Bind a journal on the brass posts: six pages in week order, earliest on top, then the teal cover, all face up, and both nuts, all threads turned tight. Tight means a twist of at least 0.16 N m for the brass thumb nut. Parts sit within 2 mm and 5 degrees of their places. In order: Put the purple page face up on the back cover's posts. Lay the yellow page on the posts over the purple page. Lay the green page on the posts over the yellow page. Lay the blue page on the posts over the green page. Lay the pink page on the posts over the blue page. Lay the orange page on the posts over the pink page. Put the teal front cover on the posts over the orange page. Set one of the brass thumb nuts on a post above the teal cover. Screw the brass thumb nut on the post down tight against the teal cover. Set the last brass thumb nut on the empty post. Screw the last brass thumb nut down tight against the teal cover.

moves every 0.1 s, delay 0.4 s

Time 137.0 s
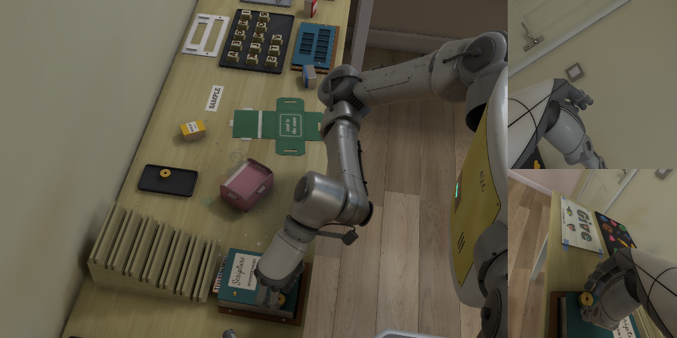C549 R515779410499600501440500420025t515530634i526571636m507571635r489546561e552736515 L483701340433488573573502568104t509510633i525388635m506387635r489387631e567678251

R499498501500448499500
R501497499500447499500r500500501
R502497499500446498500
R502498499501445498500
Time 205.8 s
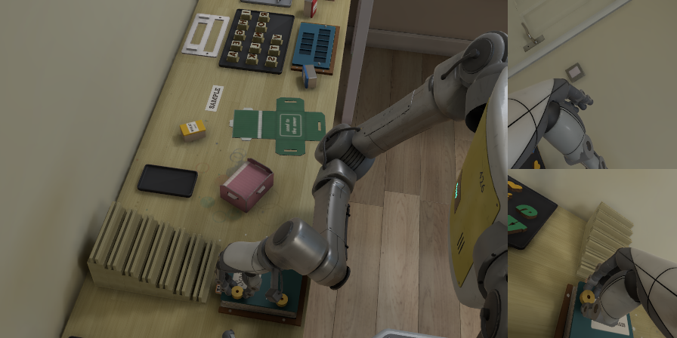C549 R495781414500600499410500543016t516534634i526567636m508565636r489547560e552754482 L483701339433488573573502568104t509510633i525388635m506387635r489387631e566678251

R502497499500490500500t500499500m500501500
R501496499500478500500
R501495499500464500500t500498500i499500500m500501500e492479541
R501495500500453500500t500497500i500502500m500502499e490468554
R501494501499447500500t499495500i500505500m500505499r500499503e490461557
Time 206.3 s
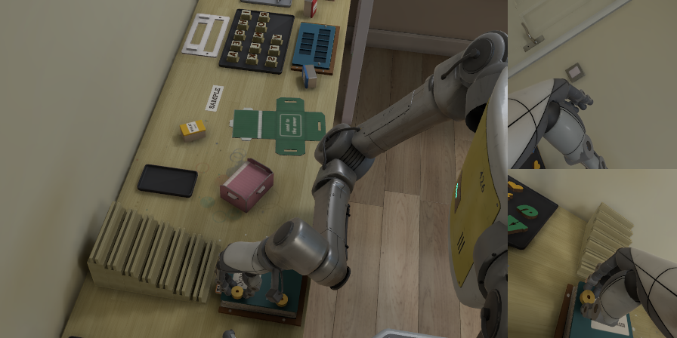C549 R495781414500600500409500542018t516533634i526569636m507566636r489547561e552754482 L483701339433488573574502568104t509510633i525388635m506387635r489387631e567678251

R502495502499446500500t500497500i500504499m500506498r500497506e489455553
R502496502499446500500i500502499r501497507e485449545
R501497502499446500500i500499500m500501500r501498507e479442534
R500499501499446499500i500499500m500499501r500499505
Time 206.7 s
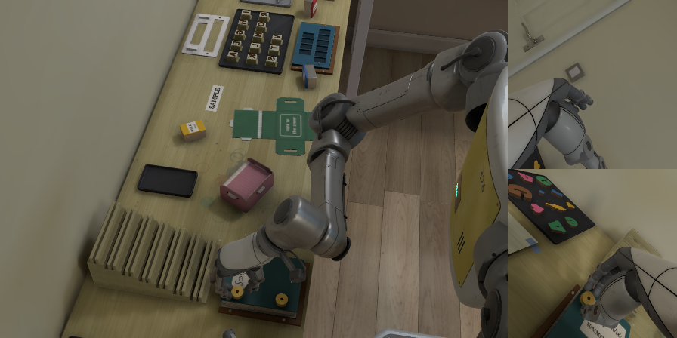C549 R495779414500600501401500486023t515531634i526571636m507569636r489547560e549746497 L483701339433488573574502568104t509510633i525388635m506387635r489387631e567678251

R500499501498446499500
R499498502498451499500r500500502
R498497503499457499500e463435480
R498497502500458499500
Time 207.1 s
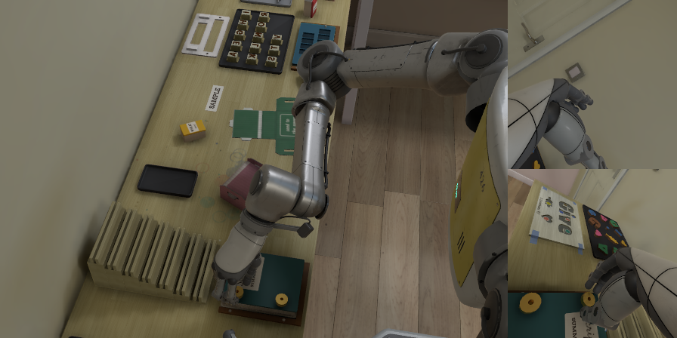C549 R495779414499600502440501420029t515529634i526573636m507574635r490544569e542725515 L483701339433488573573502568104t509510633i525388635m506387635r489387631e567677251

R499497500500456499500
R501497499500453499500
R502498499500450499500
R502498499500447499500
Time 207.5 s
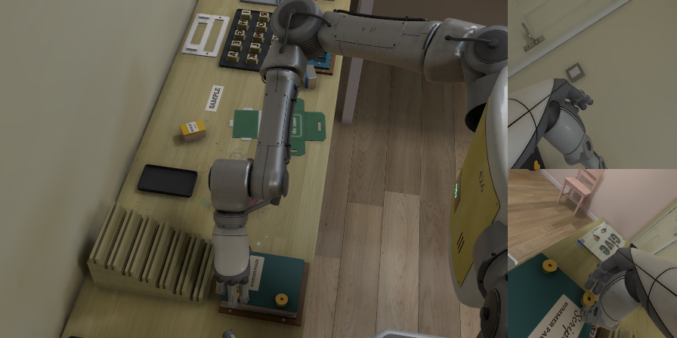C549 R494779414499600501506501400028t515528634i526573635m507573636r489543571e527696513 L483701339433488573573502568104t509510633i525388635m506387635r489387631e567677251

R502499499501445499500e481505446
R502499499501445499500
R501498499501445500500e486497447
R501499500501445500500
